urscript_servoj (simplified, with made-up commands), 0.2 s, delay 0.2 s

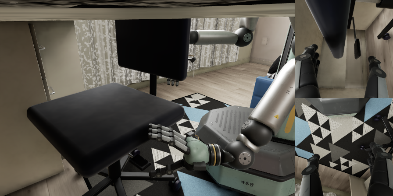R joints 3 -5 -28 93 -23 -99 -38, 410 6 457, 0 0 -100, 0 100 0, 126, tips 0 -75 145, 23 74 147, 0 74 147, -23 74 147. L joints -27 13 26 56 6 52 26, 294 593 418, 92 39 0, -1 1 -100, 126, tips 0 76 145, 23 -74 147, 0 -74 147, -23 -74 147. Torso joints 494. Camera 128 976 767, 40 -83 -39, -90 -43 -1
right: servoj([0.0452, -0.0901, -0.4922, 1.6241, -0.4074, -1.7195, -0.6711])
right: rq_move(0)
right: set_thumb([0.000, -0.075, 0.145])
right: set_index([0.023, 0.074, 0.147])
right: set_middle([0.000, 0.074, 0.147])
right: set_ring([-0.023, 0.074, 0.147])
left: servoj([-0.4680, 0.2216, 0.4550, 0.9802, 0.1003, 0.9119, 0.4544])
left: rq_move(0)
left: set_thumb([0.000, 0.076, 0.145])
left: set_index([0.023, -0.074, 0.147])
left: set_middle([0.000, -0.074, 0.147])
left: set_ring([-0.023, -0.074, 0.147])
set_torso([0.494])

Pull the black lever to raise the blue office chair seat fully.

left: servoj([-0.4459, 0.2445, 0.4526, 1.0275, 0.0929, 0.8339, 0.4545])
